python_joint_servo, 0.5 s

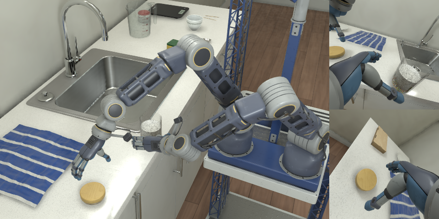R joints 43 27 8 92 16 26 -30, 697 -460 109, 0 0 -100, 94 -34 0, 81, tips 13 -20 98, 18 98 99, 3 99 100, -11 100 97. L joints -19 39 35 102 76 37 -53, 459 -375 101, -75 -45 -48, -54 84 7, 81, tips 13 23 96, 18 -102 97, 3 -102 98, -11 -103 94. Torso joints 604. Camera 1443 168 1019, -73 -36 -58, -45 89 0
right.servo_j([0.756, 0.475, 0.139, 1.610, 0.280, 0.455, -0.524])
right.gripper.move(0.081)
right.move_thumb(0.013, -0.020, 0.098)
right.move_index(0.018, 0.098, 0.099)
right.move_middle(0.003, 0.099, 0.100)
right.move_ring(-0.011, 0.100, 0.097)
left.servo_j([-0.330, 0.681, 0.603, 1.786, 1.323, 0.653, -0.925])
left.gripper.move(0.081)
left.move_thumb(0.013, 0.023, 0.096)
left.move_index(0.018, -0.102, 0.097)
left.move_middle(0.003, -0.102, 0.098)
left.move_ring(-0.011, -0.103, 0.094)
torso.move(0.604)

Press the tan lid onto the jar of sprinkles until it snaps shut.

right.servo_j([0.686, 0.547, 0.093, 1.607, 0.260, 0.366, -0.455])
right.move_index(0.018, 0.098, 0.098)
right.move_middle(0.003, 0.099, 0.099)
left.servo_j([-0.339, 0.814, 0.661, 1.741, 1.362, 0.722, -1.042])
left.move_ring(-0.011, -0.102, 0.094)
